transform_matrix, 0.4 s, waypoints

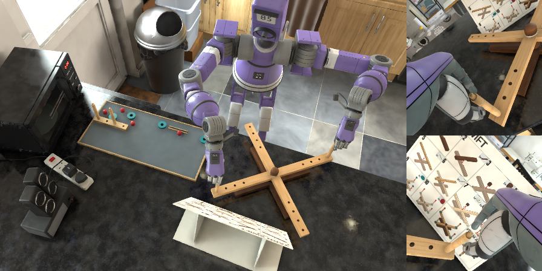R 701 -120 197, 0 0 -100, 98 17 0, 15, tips 15 26 125, 15 68 126, 7 43 74, -10 40 66. L 452 343 179, 0 -1 -100, -99 17 -1, 14, tips 15 -26 124, 15 -68 125, 7 -43 74, -10 -40 66. Base. Camera 1295 -81 1345, -56 -9 -82, -17 99 1
right matrix: -0.174 0.985 -0.002 0.701 0.985 0.174 0.005 -0.120 0.005 -0.001 -1.000 0.197; gripper: 0.015; thumb: 0.015 0.026 0.125; index: 0.015 0.068 0.126; middle: 0.007 0.043 0.074; ring: -0.010 0.040 0.066
left matrix: -0.172 -0.985 0.004 0.452 -0.985 0.172 -0.008 0.343 0.007 -0.005 -1.000 0.179; gripper: 0.014; thumb: 0.015 -0.026 0.124; index: 0.015 -0.068 0.125; middle: 0.007 -0.043 0.074; ring: -0.010 -0.040 0.066
base: 0.000 0.000 0.000

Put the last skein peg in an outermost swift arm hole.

right matrix: -0.182 0.983 -0.002 0.690 0.983 0.182 0.005 -0.139 0.005 -0.001 -1.000 0.241; thumb: 0.015 0.025 0.125; index: 0.015 0.069 0.126; middle: 0.006 0.043 0.073
left matrix: -0.172 -0.985 0.005 0.466 -0.985 0.172 -0.007 0.314 0.006 -0.007 -1.000 0.227; gripper: 0.006; thumb: 0.015 -0.031 0.124; index: 0.016 -0.064 0.125; middle: 0.007 -0.044 0.073; ring: -0.010 -0.040 0.065
